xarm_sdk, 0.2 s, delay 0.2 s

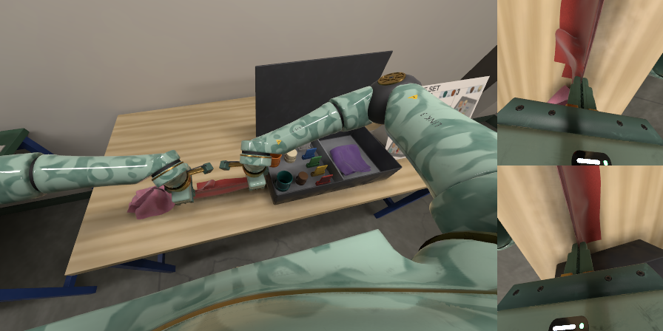R 406 -98 82, 18 0 -98, 98 -1 18, 2. L 411 114 83, 18 -1 -98, -98 3 -18, 2. Base. Head -14 55. Camera 122 -17 605, 56 -14 -82, -24 -97 0
right.set_servo_cartesian([405.8, -98.3, 82.4, 169.8, 0.1, 89.1])
right.set_gripper_position(18)
left.set_servo_cartesian([411.3, 113.6, 82.8, -169.9, -0.2, -91.8])
left.set_gripper_position(16)
base.move(0.0, 0.0, 0.0)
head.move(-13.9, 55.0)

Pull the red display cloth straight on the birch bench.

right.set_servo_cartesian([401.2, -98.6, 77.7, 169.0, 0.4, 88.7])
right.set_gripper_position(0)
left.set_servo_cartesian([406.7, 114.8, 78.3, -168.8, 0.1, -91.8])
left.set_gripper_position(0)
base.move(0.2, -0.1, 0.0)
